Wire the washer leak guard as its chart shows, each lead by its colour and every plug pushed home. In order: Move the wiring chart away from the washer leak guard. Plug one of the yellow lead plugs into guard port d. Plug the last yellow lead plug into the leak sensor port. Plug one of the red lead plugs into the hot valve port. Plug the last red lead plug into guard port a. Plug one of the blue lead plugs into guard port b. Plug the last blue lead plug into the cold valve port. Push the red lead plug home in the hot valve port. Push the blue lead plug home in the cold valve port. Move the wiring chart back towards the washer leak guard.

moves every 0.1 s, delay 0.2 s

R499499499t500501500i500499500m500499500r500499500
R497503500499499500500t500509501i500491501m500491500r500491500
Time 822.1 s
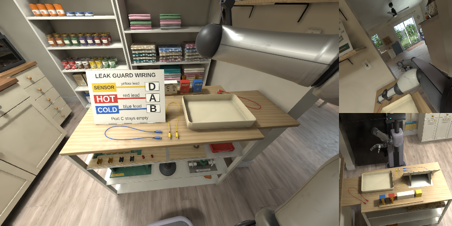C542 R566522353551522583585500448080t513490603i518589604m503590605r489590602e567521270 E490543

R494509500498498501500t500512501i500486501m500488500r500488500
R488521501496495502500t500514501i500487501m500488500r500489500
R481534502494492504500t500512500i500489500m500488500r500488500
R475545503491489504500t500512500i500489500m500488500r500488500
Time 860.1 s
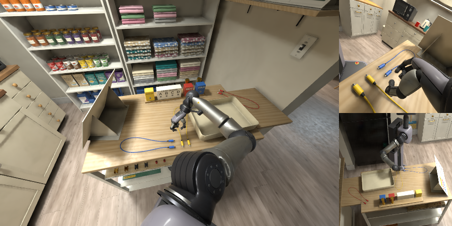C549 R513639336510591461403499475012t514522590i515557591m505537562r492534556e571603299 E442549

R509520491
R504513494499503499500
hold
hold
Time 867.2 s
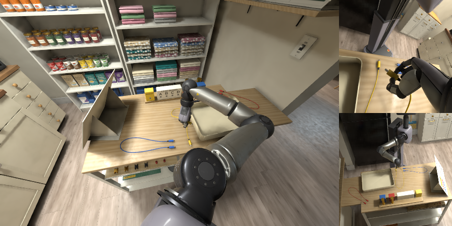C549 R523626343523596518458526413003t515527590i516548592m505537553r492536548e573582306 E442549

R502493518506478500500e495495507
R502494519505478500500e495489508
R501495520505478500500e494490508
R501497521504478499500e494493509
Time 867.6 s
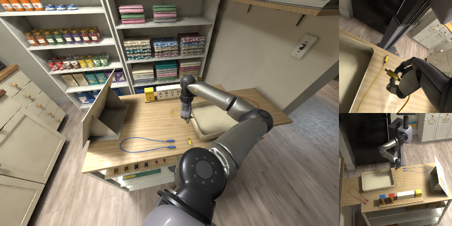C549 R524623351514594532485534407003t515527590i516548592m505537553r492536548e571578309 E442549

R501497522504478499500
R500498522504477498500
R500498522504477498500
R499499523503477497500
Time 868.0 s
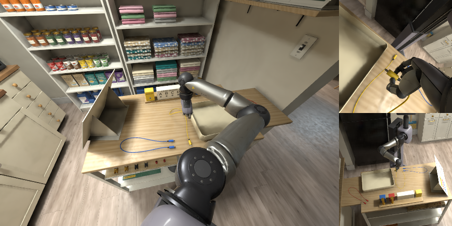C549 R525622358507592538508537408003t515527590i516548592m505537553r492536548e569576312 E442549

R499501523503478496500
R498502524503478496500
R498503524502478495500
R497503524502478495500
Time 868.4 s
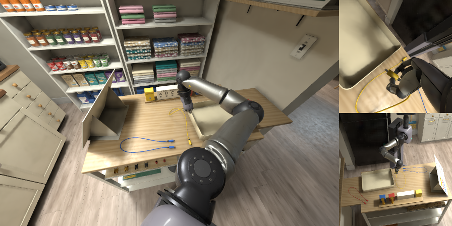C549 R524622366498591542534540415003t515527590i516548592m505537553r492536548e566576315 E442549

R497504524502478494500
R497505523502478494500
R497506523502478494500t501505498
R496506523502478493500
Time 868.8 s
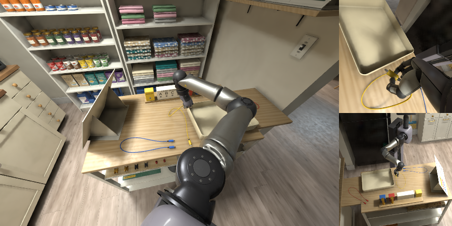C549 R523624376492590543561538431003t515527590i516548592m505537553r492536548e561575320 E442549

R496507522502478493500
R496508521502478492500t501506498i501495497
R497509521501479492500t500505498r500500499
R497510520501479492500i500496498
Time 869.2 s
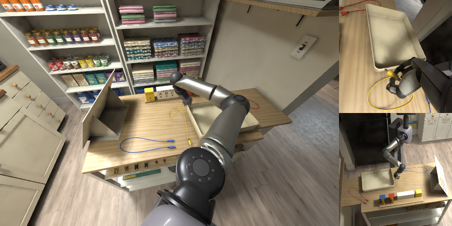C549 R522627385488590541581533451003t515527590i516548591m505537553r492536548e557575323 E442549

R497511519501479491500i500495498
R497511518501479491500t501506498
R496511518501479490500t501505498
R497512518501480490500i501496498
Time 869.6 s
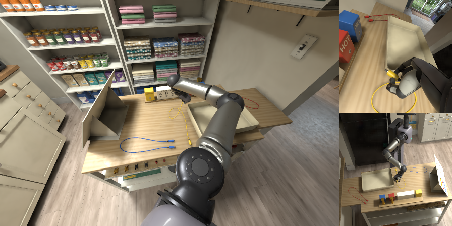C549 R522630391487591539592525471003t515527590i515548592m505537553r492536547e554575325 E442549

R497514518501480490500r500500501
R497517520501480490500
R496519521502480489500i501494497
R495523523502482490500t501507498
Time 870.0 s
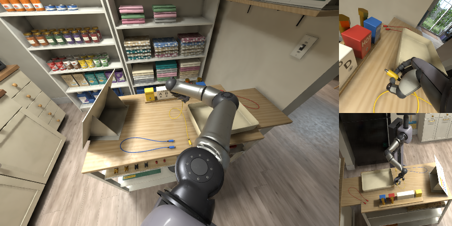C549 R520636399489593536599512499003t515527590i516548592m505537553r492536547e550576328 E442549

R495525525502485491500t501508497i501493496r500500499
R495522522501490494500i501492496
R496516517501494497500t501509496i502491495
R498509509t501510496
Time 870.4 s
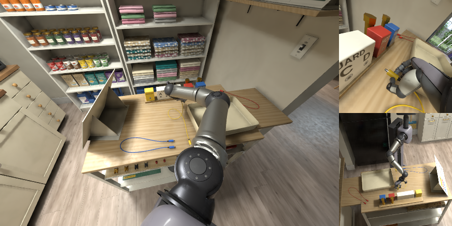C549 R519645407493593536598501518003t515527590i515548591m505537553r492536547e543578331 E442549

R499503503t501509496
Rt501505498i500494497
Rt501504499i500496498
Ri500496498
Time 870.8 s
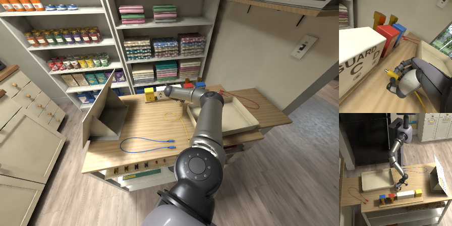C549 R519647410493593536598500520002t515527590i516548592m505537553r492536547e540579333 E442549

Rr500500501
Rt501505498
hold
hold
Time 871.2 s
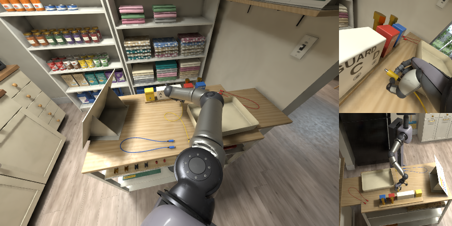C549 R519647410493593536598500520003t515527591i516548592m505537553r492536547e540579332 E442549

hold
hold
R500499499
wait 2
R499499505500499500500
R498499511501498500500
R497499515
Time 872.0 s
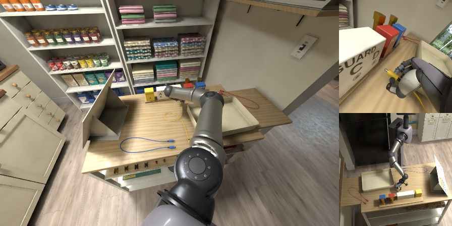C549 R519647410492593536598500521003t516527591i516548592m505537553r492536548e540579333 E442549

R496499515501498500500
R497499512
R497499509
R498499506
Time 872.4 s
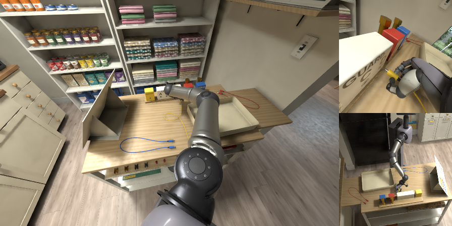C549 R518647415492593537597500523003t516527591i516548592m505537553r492536548e537580334 E442549

R498499504
R499499503
R499499503
hold
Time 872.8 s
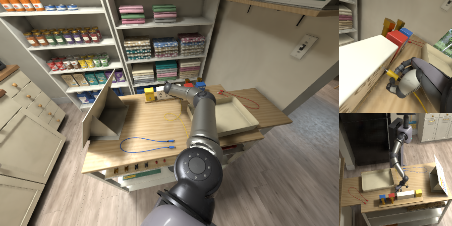C549 R517647418491593537597500523003t516527591i516548592m505537553r492536548e534581335 E442549

Rt501506497i501495497
Rt501507497i501494497
Rt501508496i501493496r500500499
Rt501509496i501492496
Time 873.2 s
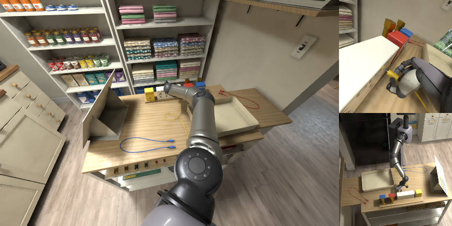C549 R517647419491593537597500523003t515527590i516548591m505537553r492536548e533581335 E442549

Rt502511494i502489494
R498500501t503517491i504484490r500500501
R497500503t503519489i504482488
R497499504t503519489
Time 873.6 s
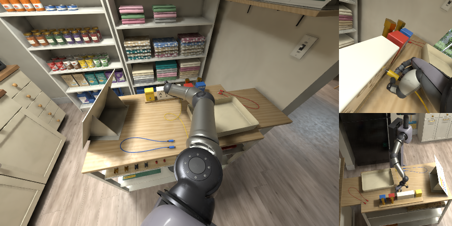C549 R517648419491593537597500523002t515528589i515548591m505537553r492536547e532581335 E442549

R497498504t503519489r500500499
R497499505
R497501505i504481487
R496502506
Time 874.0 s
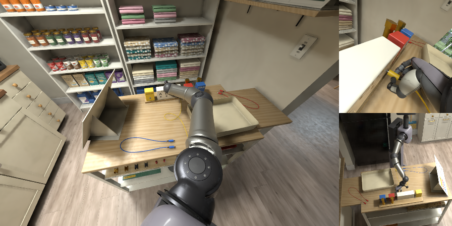C549 R517647420492593537597500522001t515529589i515548591m505537553r492536547e531582336 E442549

R495502506
R494501506
R493499506
R494498506
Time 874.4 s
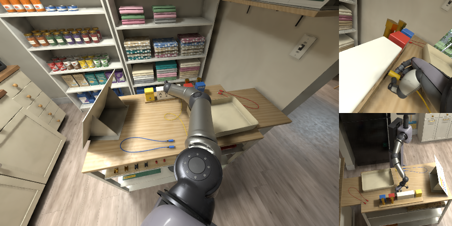C549 R517648421492593537597500522001t513530589i515548591m505537553r492536547e529582337 E442549

R495497506
R496498506
R497499506
R496499506
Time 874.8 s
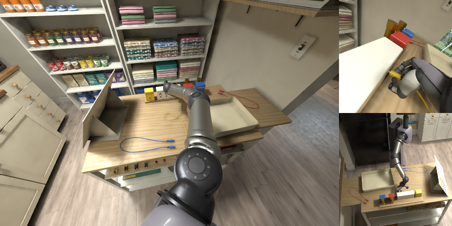C549 R516648422492593537597500522000t512530588i515548592m505538553r492536546e528582337 E442549

R495499506
hold
Rt505518490i504481486
hold
hold
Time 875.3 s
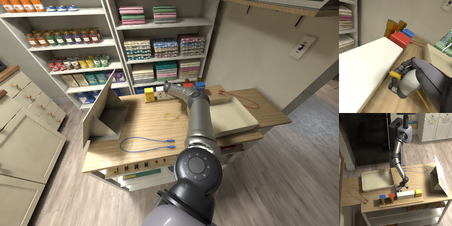C548 R516648422492593537597500522000t512530588i516547592m505538552r492536546e528583337 E442549

R493499506
R492499505
R493497505
R495496506
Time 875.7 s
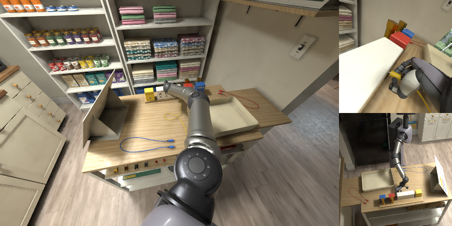C548 R516648422492592537598500522000t511531588i515547592m505538552r492536546e527583337 E442549

R496498506
R497500506
R496502504
R495502504
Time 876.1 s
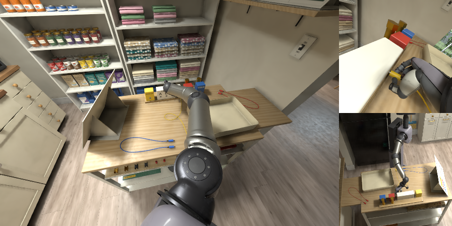C549 R516648422492593537598500522000t511531588i515547592m505538552r492536546e528583337 E442549

R494500504
R495498504
R495497503
hold
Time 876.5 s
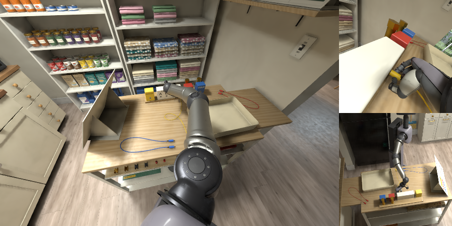C549 R516649422492593537598500522000t512531588i516547592m505538552r492536546e527583336 E442549

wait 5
R497498500
R498497498
R499497496
R500496495
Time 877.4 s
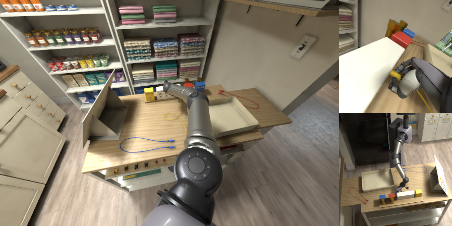C549 R516648422492593537597500522000t512531588i516547592m505538552r492536546e527583336 E442549

R500496495
R500496495
Rt503518490i504480484
hold
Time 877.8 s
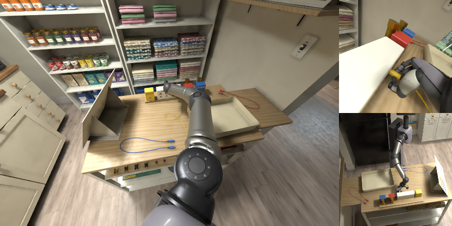C549 R516648420491593537597500523000t514531588i516547593m505538552r492536546e530582335 E442549

R501496496
hold
hold
R500497497
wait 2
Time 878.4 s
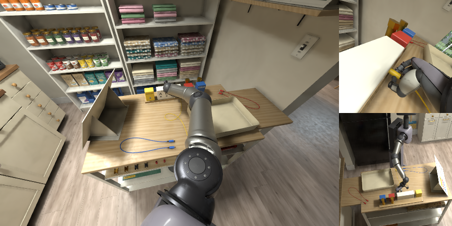C549 R516648420492593536597500523000t515532589i516547593m505538552r492536546e530582335 E442549

R501497497
R501497497500500500500i504481485r500500501
Rt501508496i502490491m500499503r500499503
Rt500497501i500503497m500499507r500499504
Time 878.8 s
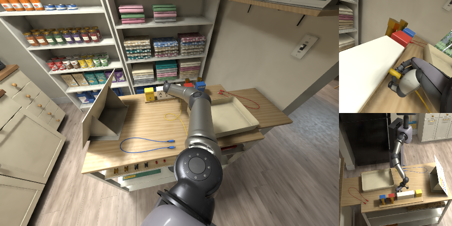C549 R516649420491593536597500523000t515532589i516547593m505538552r492536547e530582335 E442549

Rt500490502i499510499m500499506r500498506
Rt499489502i498509498m500500505r500499506
Rt499491501i498507499m500500506r500499505
Rt500497500i500502500m500500504
